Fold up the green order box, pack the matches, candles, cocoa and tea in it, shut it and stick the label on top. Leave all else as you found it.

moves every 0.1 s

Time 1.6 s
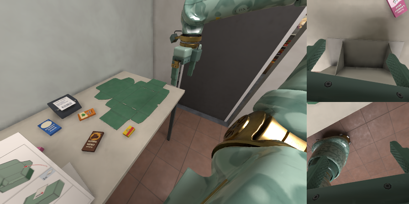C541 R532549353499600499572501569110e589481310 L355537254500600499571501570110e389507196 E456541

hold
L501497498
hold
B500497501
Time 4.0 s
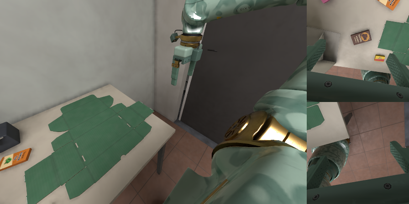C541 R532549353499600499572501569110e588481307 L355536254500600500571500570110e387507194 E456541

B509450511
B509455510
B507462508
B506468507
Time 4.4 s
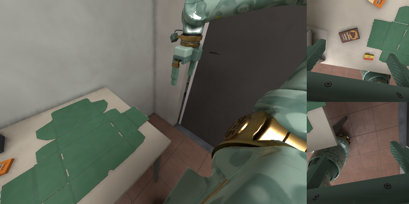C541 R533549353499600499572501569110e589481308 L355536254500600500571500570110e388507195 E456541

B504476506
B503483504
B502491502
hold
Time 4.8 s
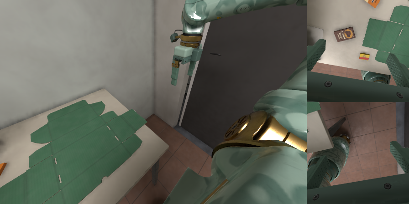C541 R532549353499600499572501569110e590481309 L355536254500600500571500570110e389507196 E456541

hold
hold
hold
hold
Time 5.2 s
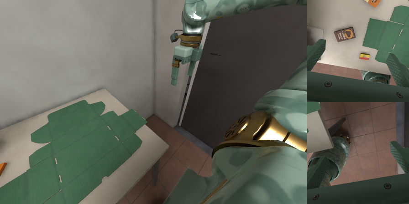C541 R533549353499600500572501569110e590481310 L355536254500600500571500570110e389507196 E456541

hold
hold
E508501
E530504
E562508
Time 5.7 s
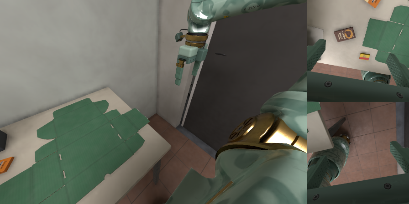C541 R540549351499600500576501565110e594481304 L357536263500600500575500566110e387507203 E459541

E596512
E623516
E637518
E637518
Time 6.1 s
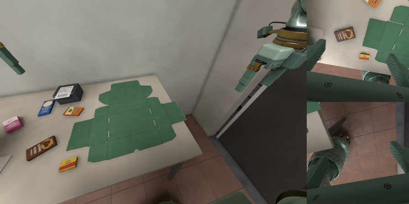C545 R593548319499600500598501519110e618480251 L390535331500600500598500521110e387506264 E489545

E622516
E594512
E558507
hold
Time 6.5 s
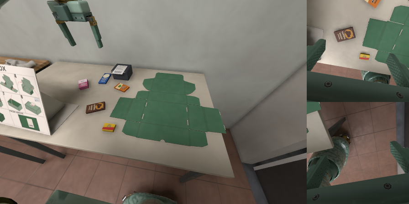C548 R618547279499600500598501481110e616479207 L435534367500600500598500482110e407505306 E511548

hold
hold
hold
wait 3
L501500499500501500500
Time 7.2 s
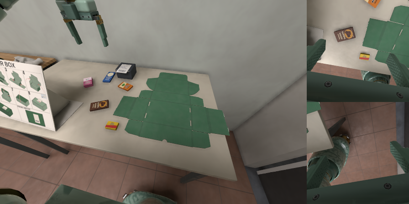C548 R619547276499600500598501479110e615479204 L438534368500600500598500480110e409505308 E512548

L502501499500503499500
L505502500500507498500
L507504500500510496500
L511506499500514495500
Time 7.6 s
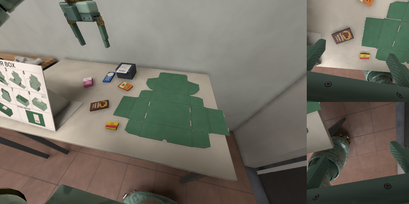C548 R619547276499600500598501479110e615479204 L440536368504600500595496469110e409506308 E512548

L513507499500517494500e498503499
L517507499501520492500e499503501
L520508498502523490500e497506501
L524509497502526488500e497507500
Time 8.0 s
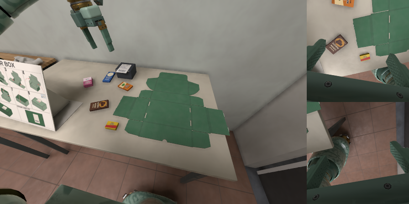C548 R619547276499600500598501479110e615479204 L448539368516599498580486441110e408508309 E512548

L527508496503528486500e498507502
L531507495505530484500e497509502
L534505494507530482500e496509501
L537503493508531479500e496509500
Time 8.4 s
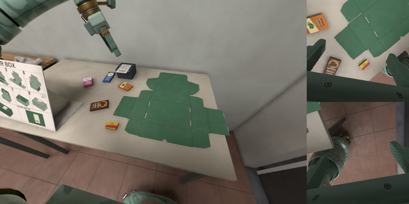C548 R619547276499600500598501479110e615479205 L462542366537593494542478412110e407512310 E512548

L539499491510531476500e496512502
L542495490512530473500e496513502
L543491490514527470500e495512501
L542484489516524468500e494513500
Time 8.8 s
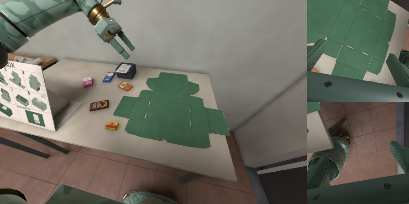C548 R619547276499600500598501479110e615480204 L480540362567573488494489401110e406516310 E512548

L540479489517521466500e494515500
L537474492518516465500e494515500
L534469496518511464500e494515499
L528464499519505463500e494516500
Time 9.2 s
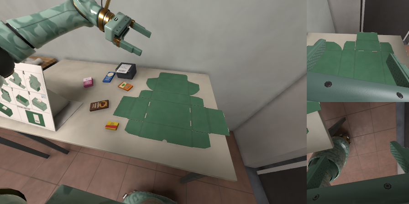C548 R619547276499600500598501479110e615479204 L495528360592536486476524406110e404522310 E512548

L521464505518499464500e493516498
L514464512516493467500e493515497
L508467519514487470500e494515498
L503475526510481474500e494515498
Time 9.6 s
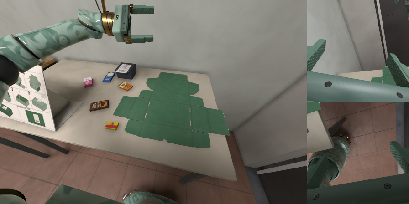C548 R619547276499600500598501479110e615479204 L501514366600494502505551414110e401527310 E512548

L500486533505477479500e497515499
L501500539498475486500e501514501
L506519542489474494500e506513504
L514540542481476501500e512512507
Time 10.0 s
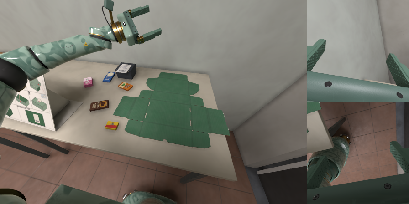C548 R619547276499600500598501479110e615479204 L503518383591480538542542420110e402533310 E512548

L521556536475479506500e519510510
L525568527470481509500
L526574518468482511500
L522576511468483513500e529505512
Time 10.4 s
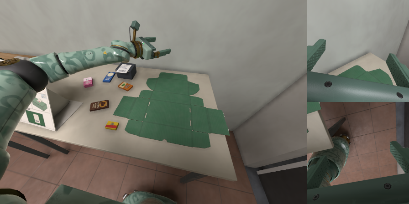C548 R619547276499600500598501479110e615479204 L512547393577514562561515422110e411537315 E512548

L515573506469482514500e530505510
L505568502471481514500e529503509
L495560499473481514500e526500507
L486553499474480514500e524499506
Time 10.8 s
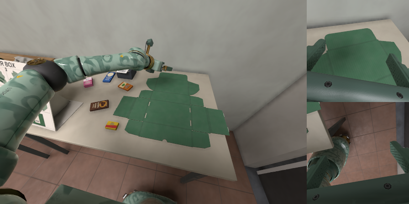C548 R619547276499600500598501479110e615479205 L513575395553554566579498438110e423539319 E512548

L479543497475480514500e522498505
L475535494475482514500e520498504
L473527491475484513500e517497502
L473520489476486511500e515496502
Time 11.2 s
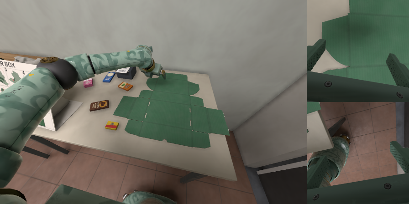C548 R619547276499600500598501479110e615479204 L503589392525582551592496462110e431538320 E512548

L476513486478488509500e512496501
L479509484479491507500e511497501
L483505483480493505500e510497501
L486502483482495504500e509498501
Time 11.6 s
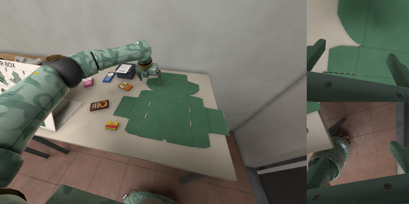C548 R619547276499600500598501479110e615479205 L495592385512596527597495475110e435537321 E512548

L490499483484496503500
L492498484486498502500
L493497486488499501500
L495496488490499501500
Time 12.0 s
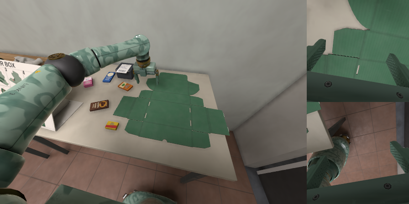C548 R619547276499600500598501479110e615479204 L491591379509599508598493479110e438536321 E512548

L497496490491500501500
L498497492493500501500
L498498495495500500500
L498498497
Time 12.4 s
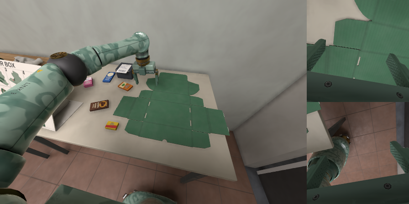C548 R619547276499600500598501479110e615479204 L491590376509600499598491480110e440535321 E512548

L499499498
hold
hold
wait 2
R503500500501501501500
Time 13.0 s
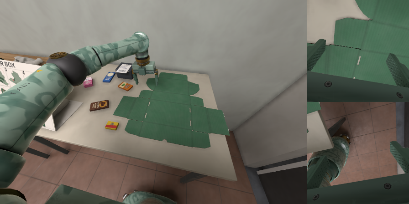C548 R619547276499600500598501479110e615479204 L491590376509600498598491480110e439535321 E512548

R508500501503503502500
R512501502505505503500e511515492
R516503502506506505500e516521489
R519506503507507507500e518526489
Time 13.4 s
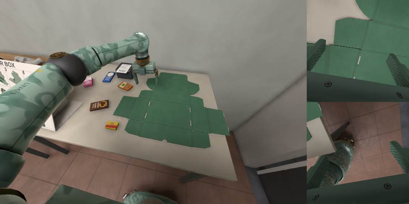C548 R624548277495600506596507473110e619485201 L491590376509600498598491480110e439535321 E512548

R521508505508509507500e519531490
R523512507509510508500e521538491
R523517509508510510500e522542494
R522523512508509512500e523548499
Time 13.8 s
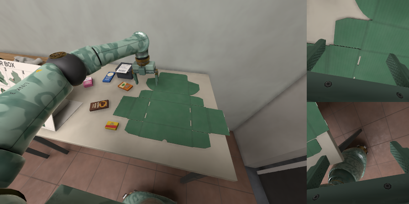C548 R633553280483597520590523462110e628500198 L491590375509600499598491480110e439535321 E512548

R519529517507509512500e522553506
R514534523506509513500e519555512
R507538529505507513500e516557520
R498540536503505513500e512555529
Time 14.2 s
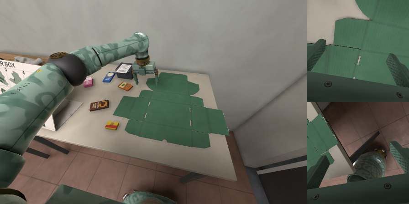C548 R639567290468590531578543455110e636523203 L491590376509600498598491480110e439535321 E512548

R489541544502503512500e508554540
R479540549500501511500e502549546
R469535555499498509500e497539556
R460530558498496507500e491532560
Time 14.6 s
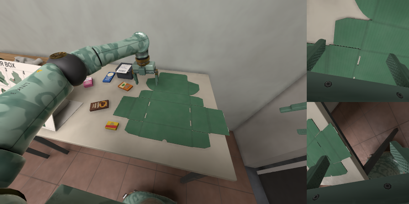C548 R630584310454583531569556454110e637544223 L491590376508600499598491480110e439535321 E512548

R452523561498495504500e485525564
R446516560498493501500e479517565
R442508557498492498500e474507565
R441504549496491495500e471498562
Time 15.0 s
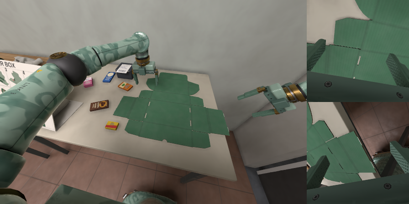C548 R608592335449583522572556459110e629552251 L491590376508600499598491480110e439535321 E512548

R441500540495489492500e468490558
R444497533494488489500e464484553
R450492526495489487500e463480546
R457489522496491485500e464477539
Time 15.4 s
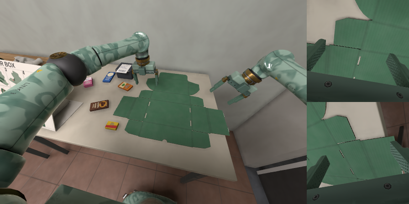C548 R584591350459591507586541468110e614546274 L491590376509600498598491480110e440535321 E512548

R465487518498492485500e467476532
R472485516499493485500e468477526
R477484513500495486500e471479520
R482485510500496488500e474482515
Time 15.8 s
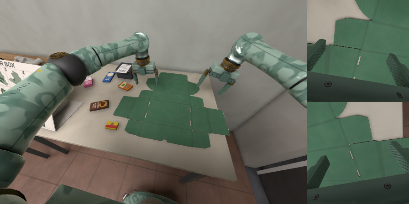C548 R572585357480598501595520477110e600536285 L491590376509600498598491480110e440535321 E512548

R487487508501497490500e480485511
R491490505501498493500e486489507
R495493503501499496500
hold
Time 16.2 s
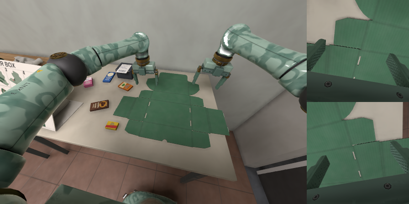C548 R568581360491600502598509480110e593531289 L491591376509600498598491480110e440535321 E512548

hold
R498514499500500500500 L499510499
R497529499 L498522499
R496542499 L497529499
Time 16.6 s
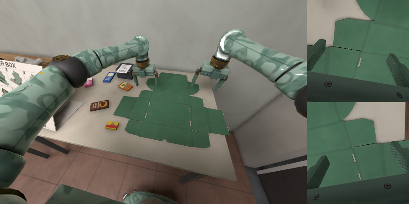C548 R567587360491600502598509480110e593534289 L490595376508600498598491480110e439538321 E512548

R496546500 L498529500
R496546499 L498528499
R498540499500499500500 L499525499500499500500
R499531499 L499520499
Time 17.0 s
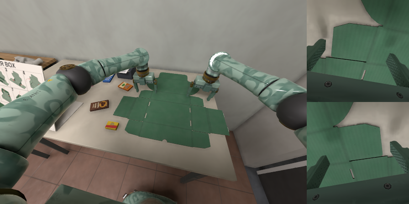C548 R565606360491600501598509481110e591545289 L489607375508600498598491480110e440544320 E512548

R500521499 L500515499
R500511499 L500508499
R500503500
R500503500
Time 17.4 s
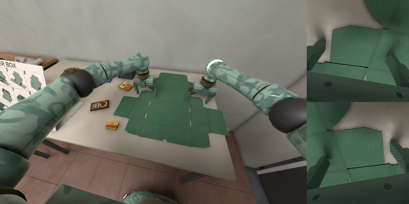C548 R566611360492600502598508481110e589548290 L489611376508600499598492480110e441546321 E512548

L500504499499500499500
hold
hold
R497502500 L504502499
R493501501 L507501498
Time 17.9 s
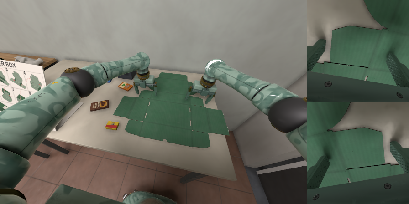C548 R565611360493600502598507481110e589548290 L489611376507600499598493480110e442546321 E512548

R490501502 L509501498
R489500502 L509499498
R492494501500500504500 L507494498499500496500
R495487500501500506500 L504487499499500494500
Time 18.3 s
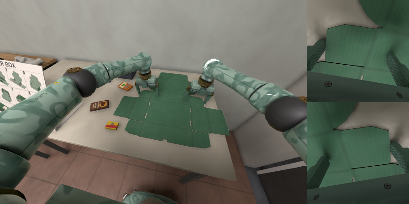C548 R563611360492600501598508480110e587547290 L492610375508600498598492481110e442546320 E512548

R495480500502499508500 L505480498499500493500
R493476500502499509500 L506476497498500492500
R491474501502500510500 L508474497498500490500
R489473502503500512500e511490497 L510473498498500488500
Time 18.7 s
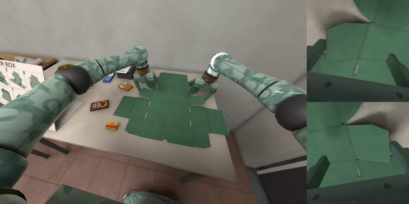C548 R562602361482598503596518481110e592545289 L493601375518598496597482481110e438543321 E512548

R486472502503500513500e510491497 L513473497497500487500
R488475501502500513500 L512476497497500487500
R504487498502500510500 L496488500498500490500
R521501495502500507500 L478501504499501493500
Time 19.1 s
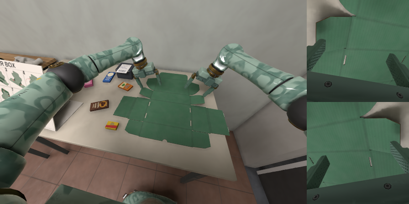C548 R559593361466594506592534482110e596542287 L496593374534594493592466482110e434542320 E512548

R525521494 L475521505
R515534496 L484535503
R500530500 L500530499
R488515502500500501500 L512514497500499499500
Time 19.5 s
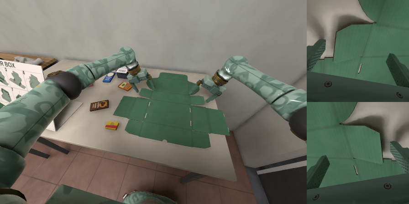C548 R566604360463593507591537482110e599549284 L489604375537593492591463482110e430548319 E512548

R487494502501500505500 L513494496499499494500
R491480501502500511500 L508480497498500489500
R491473501503500513500 L508474498498500488500
R487475502503500511490 L513475497498500489490
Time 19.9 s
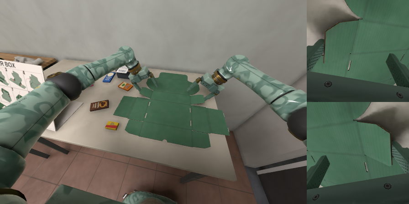C548 R561598361452587509585549483110e600549284 L494598375548587491586451483110e429549319 E512548

R482482503 L518481496
R479490504500500501480 L521490495499500499477
R479499504 L521499495
R481506503500500500485 L519506495500500500485e511500502
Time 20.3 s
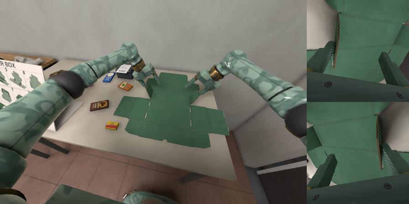C548 R553594362448585510583553483080e597548286 L502593373552585489583447484080e433548319 E512548

R483510503 L517510496
R484511503500500500495 L515511496500500500495
R484513503 L515513496
R484515502 L516514496
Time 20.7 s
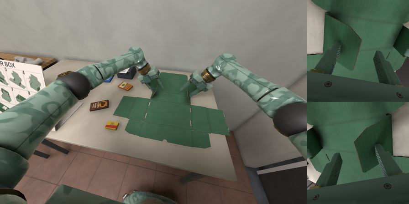C548 R546598364448585510583553483060e592550288 L509598372552585489583447484060e437549320 E512548

R487516502 L514516497
R491515501 L510516497
R494509500 L505509498
hold
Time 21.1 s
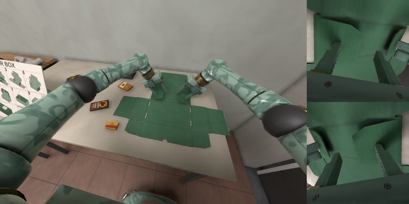C548 R542604364448585510583553483061e588553288 L513604371552585489584447484061e441552319 E512548

hold
R500500500
R500500500
hold
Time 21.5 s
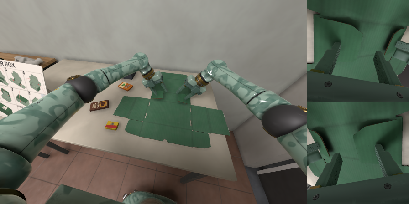C548 R542604364448585510583553483060e588553289 L513604371552585489583447484060e441552319 E512548

R501498499500500499523 L499498500500500500523
R507488497499500495500e505487501 L492490500501500505500
R515480493498500489540e510479501 L483482499503500511540
R521483481497500485526e521480495 L473483490504500515526
